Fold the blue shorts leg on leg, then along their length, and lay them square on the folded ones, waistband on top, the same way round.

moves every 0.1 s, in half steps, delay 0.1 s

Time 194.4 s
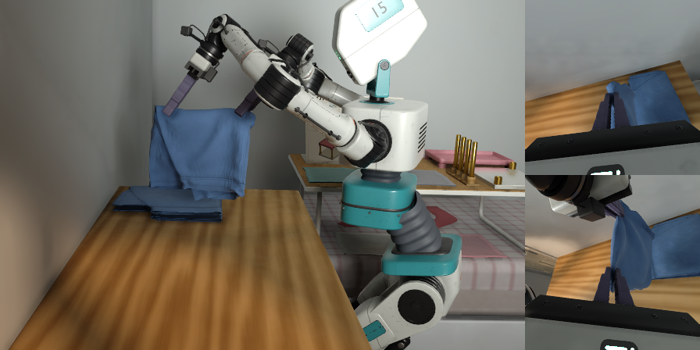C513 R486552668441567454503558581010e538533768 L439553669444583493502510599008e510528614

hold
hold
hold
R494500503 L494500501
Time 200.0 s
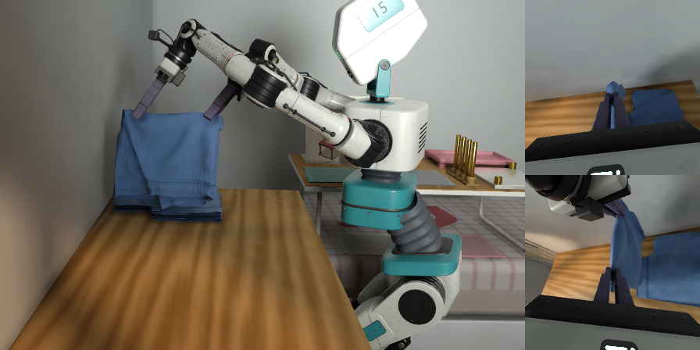C513 R465556675448567447492558581010e535542770 L418556670445582487490509599008e503529628

R500512504 L500512504e502498498
R501526510 L501526508
R501532512 L501532510500500502500
R503534510 L501534510
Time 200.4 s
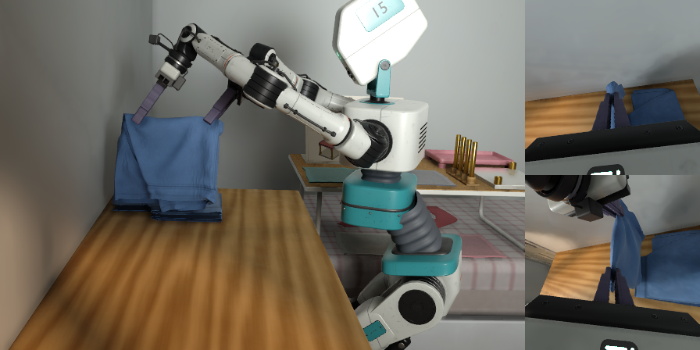C513 R465560677448567447492558581010e535544772 L418560672445582487490509599008e503529627

R503534508 L501536510500500502500
R501538508 L501538510498500502500
R501540510 L501540508
R501540510 L501540508498500500500
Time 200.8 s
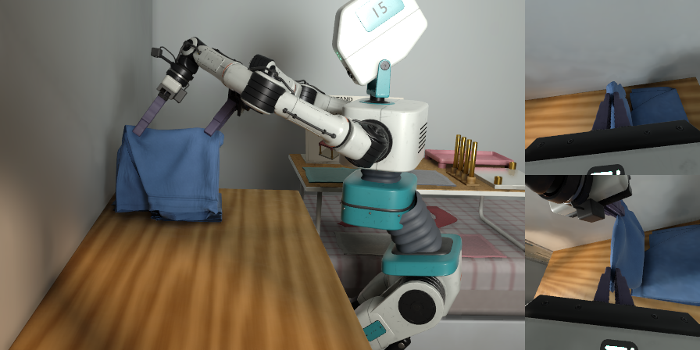C513 R465568678448567447492558581010e534549776 L419568674443581486490510599008e502532626

R501540510 L501540510498500500500
R500538514 L500538514498500500500e493506509
R501536524 L499538524496500500500e492502519
R499536532498500500500 L498534534
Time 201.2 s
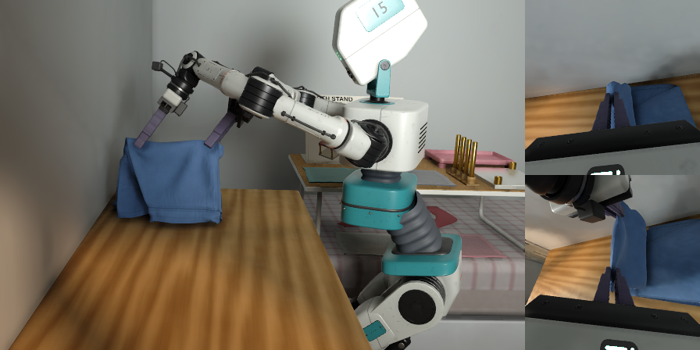C513 R466577681448567447492558581010e534554780 L419577676444581485490511599008e500535626

R494532541 L494534541496500500500
R495534547498500498500 L493534545
R495534551498500498500 L493534549496500502500
R495534551 L493534551496502502500
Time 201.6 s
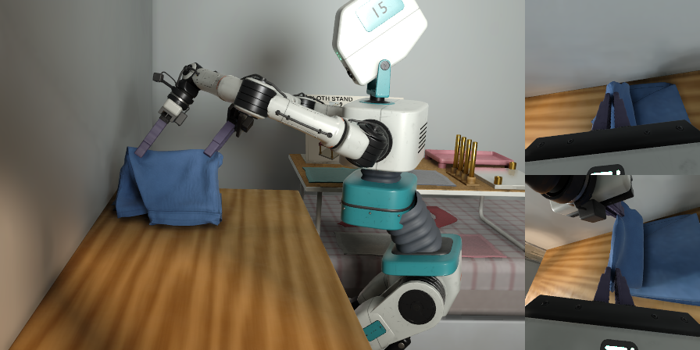C513 R465585691448566446492559580010e536560788 L417585686443581483490514598008e497536634

R493536549498500500500 L493534551496502500500
R495534545 L495532545496500500500
R497520528498500498500 L497520528
R499506510 L499506508
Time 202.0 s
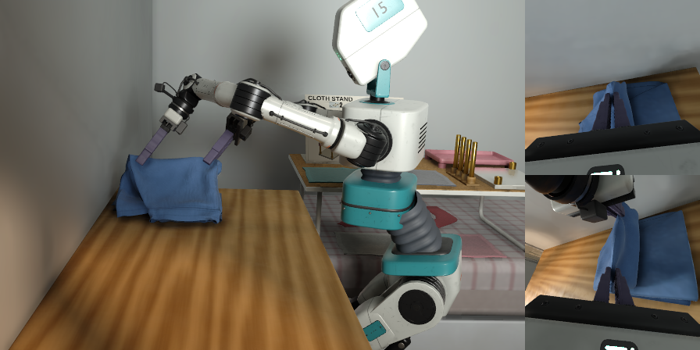C513 R463592701448565445492561579010e540567798 L416592696443580480490517598008e494540646

R500500500500500500500
hold
hold
hold
hold
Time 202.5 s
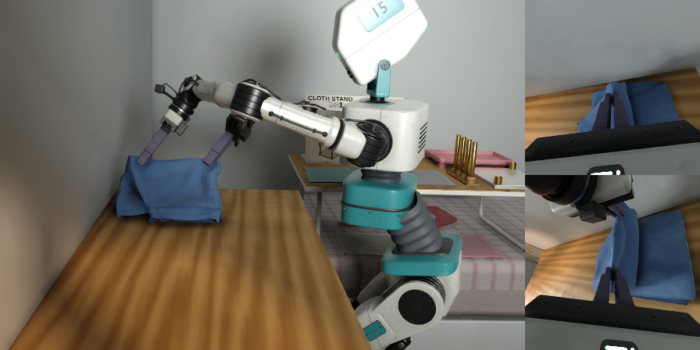C513 R463592701448565445492561579010e540568798 L416592696443580480490517598008e494540646

R498514520 L498516520498500500500
R496530541498500500500 L495532543496500500500e495510551
R493538551 L494538553494500501500
R495536549496500500500 L495536549494500501500
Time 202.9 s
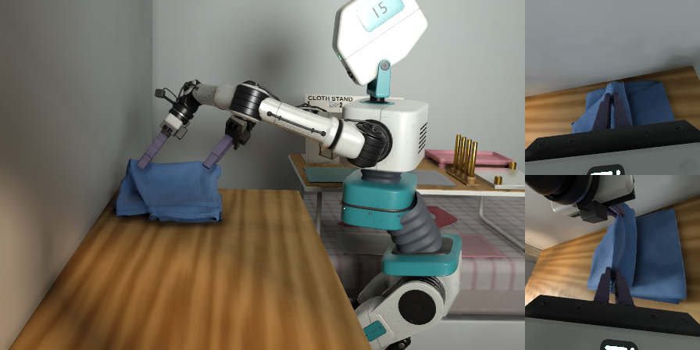C513 R462597707448565444492561578010e541570802 L415597702443579479490519598008e494541651

R495534547 L495534545
R495534547 L493532547496502500500
R495528545498500498500 L495528545496502500500
R497526543 L497526543496500500500
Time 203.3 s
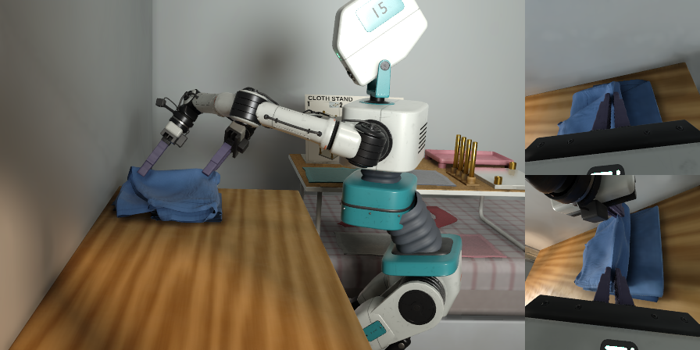C513 R461604717448564443492563577010e546576809 L414604713443579476490523597008e493546664

R496524541498500500500 L494524539496500500500
R496524539498500500500 L494522539496500500500
R496520537498500500500 L496520537496500500500
R496518535498500500500 L496518535
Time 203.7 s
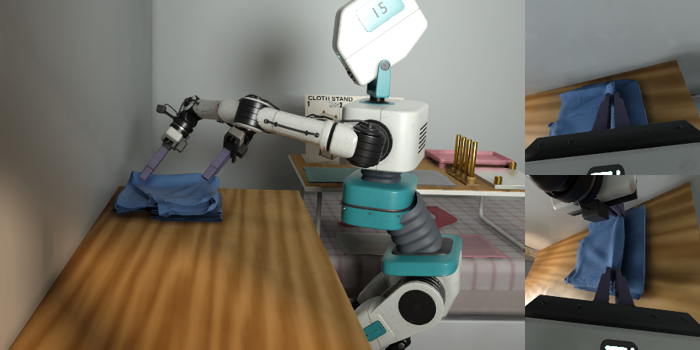C513 R460610727448563442492564576010e552581814 L413610722444578473490526596008e496553680

R495516531498500500500 L495516533498502502500
R497514526498500498500 L495514529498502500500
R498508516 L498508518
R499504508500500500500
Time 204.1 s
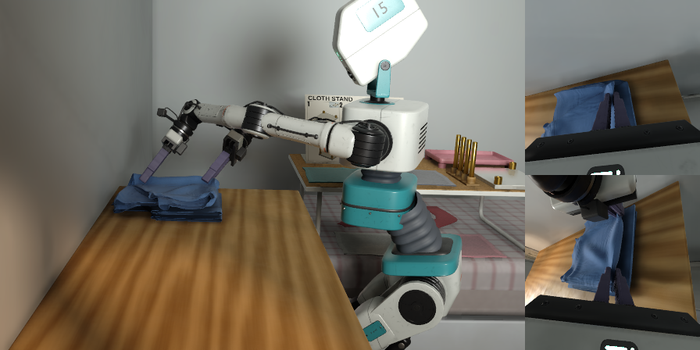C513 R460613732449562440492566575010e554583816 L413612727444578472490528596008e501558690

hold
hold
hold
R500498504500500500510 L499500506502500500511
R499494506500500500520 L499496510504500500522
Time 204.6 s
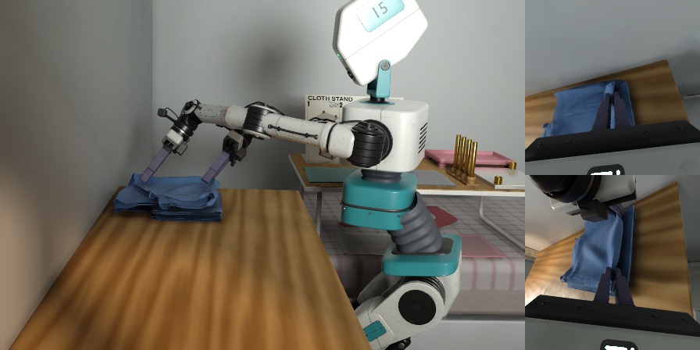C513 R460613733449562440492566575010e554583816 L413612727443577472490528596008e501558690

R499492508502500500500 L500496514508500499500
R499490508504500500511 L497496512510500501524
R499494508506500501500 L497496508508500501500
R501496506506500501500 L499496508506500501500
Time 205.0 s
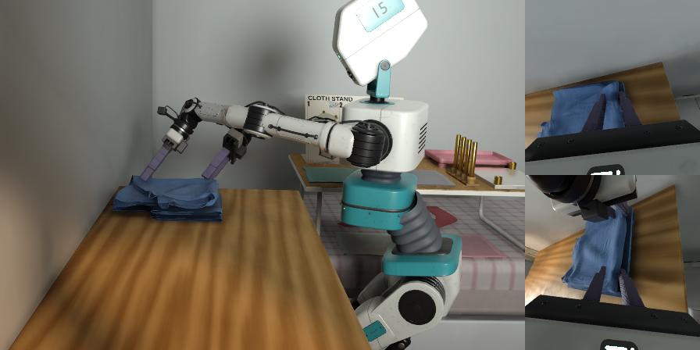C513 R459611735448563442492564576032e555582817 L412611730443579475490523597032e501558690

R503496512506500501500 L501498514508500501500
R504494520508500501500 L502498520508500501500
R507490523510500501500 L505494524510500501500
R511486525512500501500 L509490527512500501503
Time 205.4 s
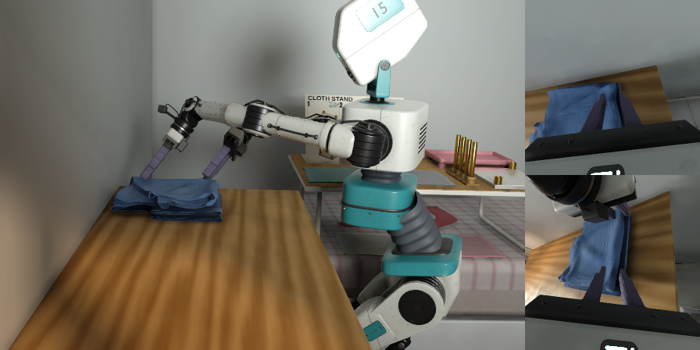C513 R460610737448565445492561579032e555580818 L413611733443579479490518598032e501557690

R515478525514500500500 L511480523514500500500
R516470520514500500506 L514474519514500500507e489470473
R515468512510500501500 L515470508510500499500
R515472504506500499512 L516472496506500497506
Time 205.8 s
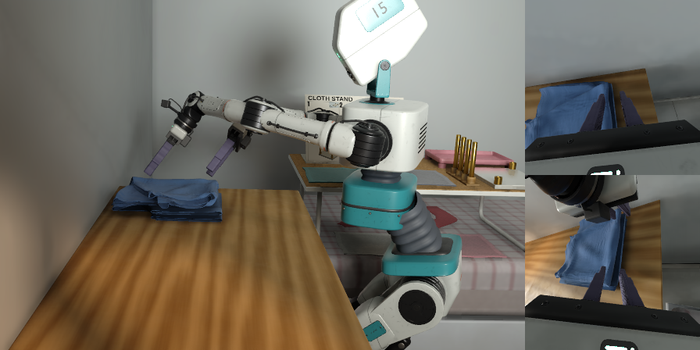C513 R463605743447570452491551585033e557573821 L415606738442581488490507599039e499551685

R516472500504500500500 L517472490506500495500
R520468496504500502507 L519468488505500493507
R521466494506500501500 L524462483505500493500
R523464493508500499508 L528462479505500493507
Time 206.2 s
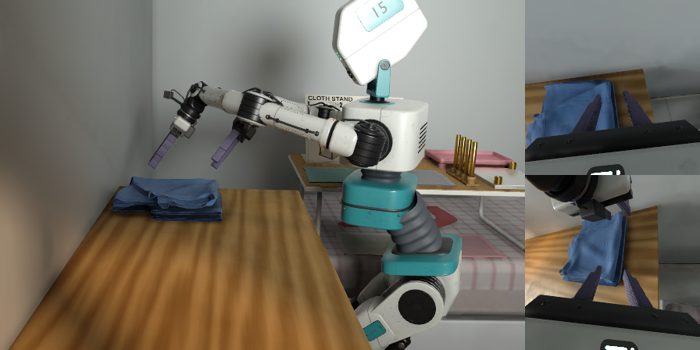C513 R467599743447571454491549587051e557570821 L419600736445583491490504599052e497547680

R527466489508500499500 L529464475505500493500
R533468486508498501507 L533464472507500491508
R535468484510500501500 L537464466509500487500e498468442
R536468480510500501507 L538464458508500485507
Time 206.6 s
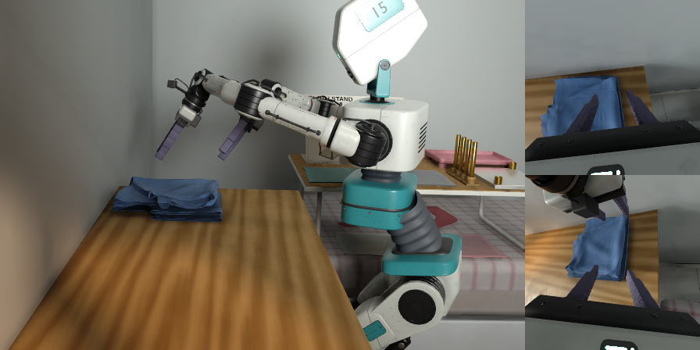C513 R473591741446574459490543590066e557564822 L426592731449586495490500600067e495542668

R538470476512500503500 L539464450508500485500
R537474474512500503507e493460489 L542468443508502485506
R539476470510500501500 L542470439508502485500
R539478470510500501505 L540472439508500485506
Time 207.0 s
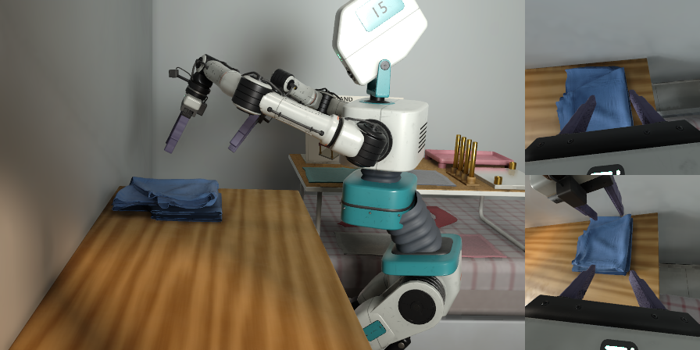C513 R481585736445576466490535593080e556557820 L434584720458591502491494599080e495536653

R537482470510500501500 L538478440509500487500
R535484470510500501504 L536480440507500487504
R533486470508500501500 L534480442505500489500
R529490475506500501500 L529484451505500491500
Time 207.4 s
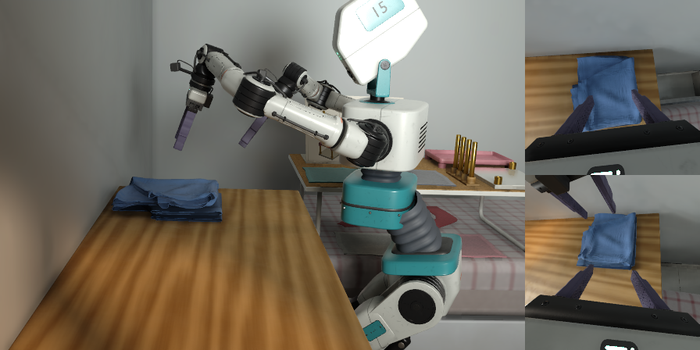C513 R490580728444578473490526596089e552548814 L444578705468594509490488599090e497536633

R517494486 L517492472503500494500
hold
hold
L500500500
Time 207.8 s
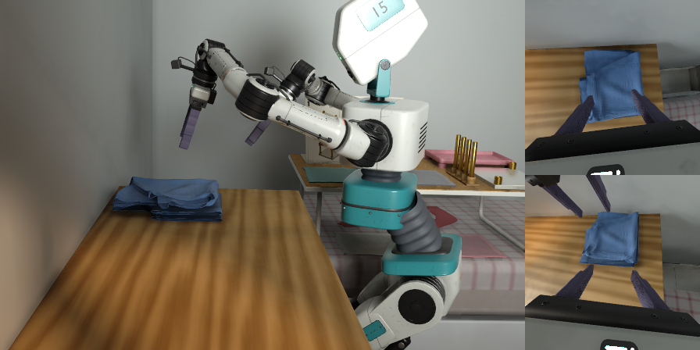C513 R493579726443578474490524596089e551546813 L447576700471595511490486598090e498537629

hold
R500502500 L500502498
R500502498
hold
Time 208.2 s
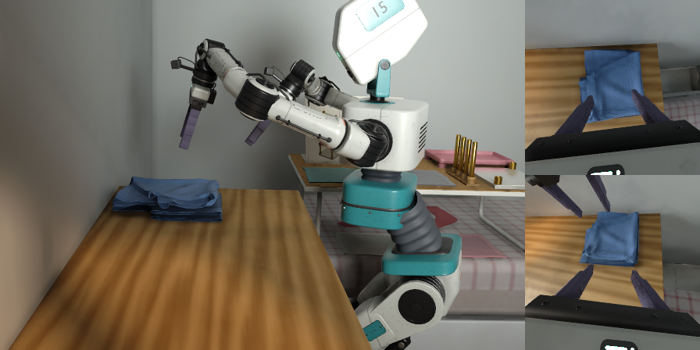C513 R493579726443578474490525596089e551546813 L447577700471595510490486598090e498537629

hold
hold
R506498503502500498504 L515496488500502500504
R513494509502500498511 L531494475500502498511e513494470
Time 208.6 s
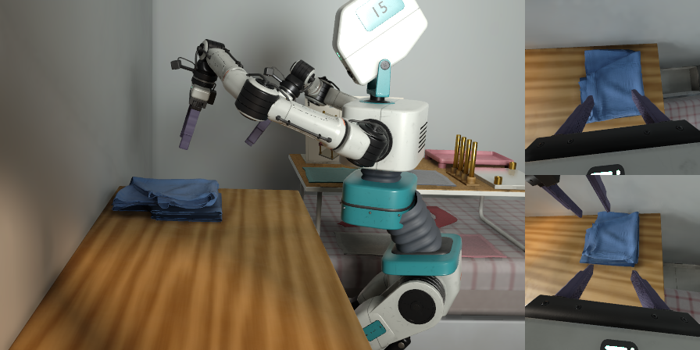C513 R493579725444578474490525596089e551546812 L447577700471595510490486599090e498537629

R519490510504502498500 L545490465498502498500e520492460
R524490514504504496512 L554488458498502498519
R528490513503502494500 L561486451498502498500
R530488515505502493508 L567486447498502496508
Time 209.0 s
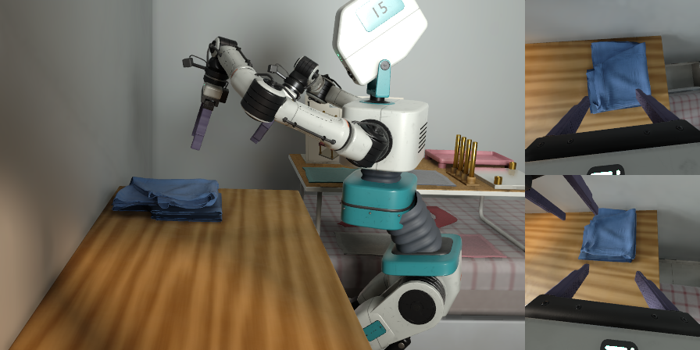C513 R499577728446581477493522597109e553544814 L460574690472595510492487599109e504536618

R532488517506504495500 L571486446498502496500
R530488517504504496507 L569486446498502496507
R528488515503502494500 L565486449498502496500
R526490513503502494504 L557488454498504496504e530502461
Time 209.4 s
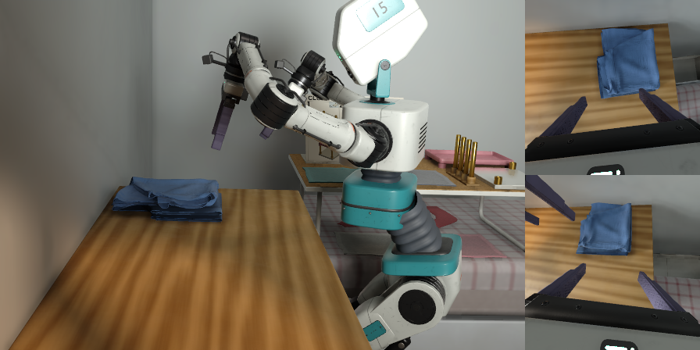C513 R504574732448583481495520598124e555541814 L473571680473596509493488599124e508538609

R521494512504502496500 L546490463
R515494508504502498500 L537492472
R507496505 L521496486
hold
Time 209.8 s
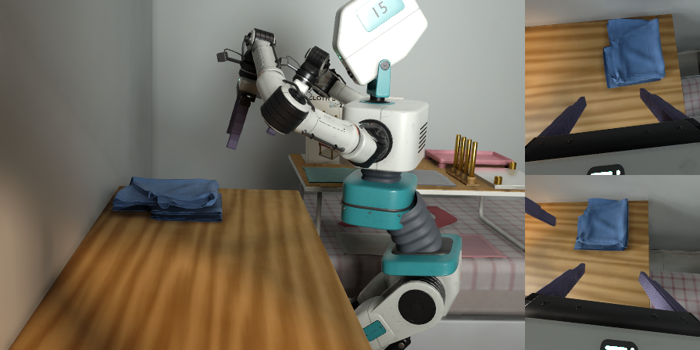C513 R509573734450585484497517598128e557539815 L482569672474596509494489599128e514539601

hold
L500500500
hold
hold
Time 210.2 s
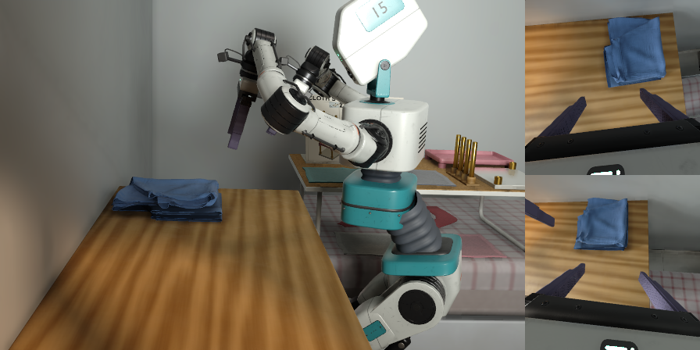C513 R509573734450585484497517598128e557539815 L483569672475596509494489599128e514539601

hold
hold
hold
hold
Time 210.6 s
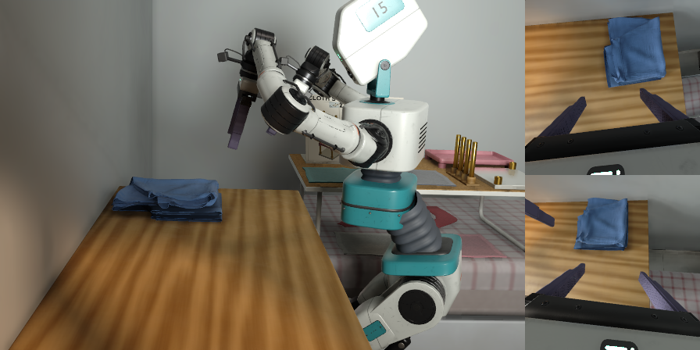C513 R509573734450585484497517598128e557539815 L483569672475596509494489599128e514539601

hold
hold
hold
hold
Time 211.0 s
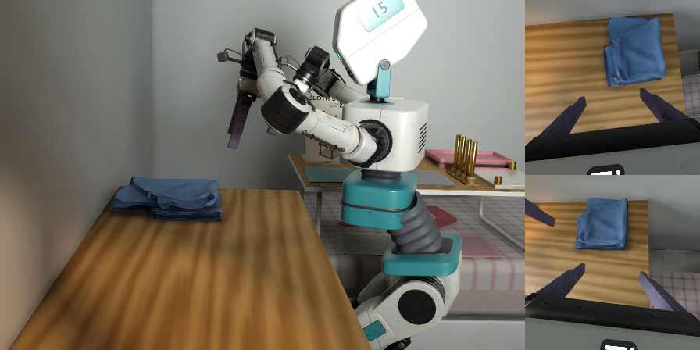C513 R509573734450585484497517598128e557539815 L483569672475596509494489599128e514539601

done
